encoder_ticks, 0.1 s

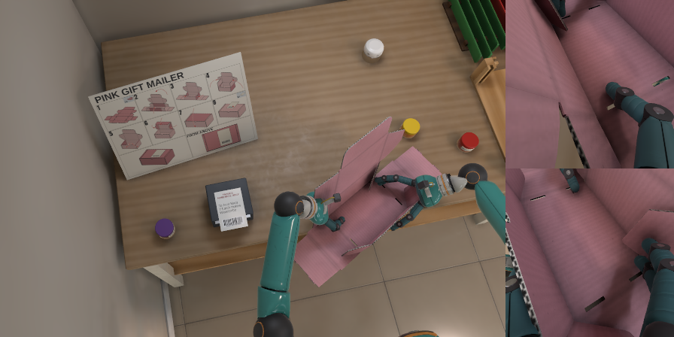R joints 35 40 -11 79 99 -76 16, 513 -183 845, 14 85 -50, 99 -15 1, 123, tips 0 -72 146, 12 71 147, -12 65 147. L joints 62 16 -23 65 72 -85 26, 542 -34 863, -8 -66 -74, -99 14 -1, 40, tips 0 29 145, 12 -30 147, -12 -27 146. Torso joints 471. Base. Camera 308 310 2146, 32 -12 -94, -35 -94 0
2449,2503,1920,2944,3175,1187,2228,123,0,-72,146,12,71,147,-12,65,147,2750,2233,1781,2784,2868,1083,2346,40,0,29,145,12,-30,147,-12,-27,146,471,0,0,2048

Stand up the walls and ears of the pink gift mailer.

2452,2501,1916,2942,3174,1188,2230,123,0,-72,146,12,71,147,-12,65,146,2752,2230,1778,2768,2872,1082,2330,48,0,34,145,12,-30,146,-12,-33,147,471,0,0,2048
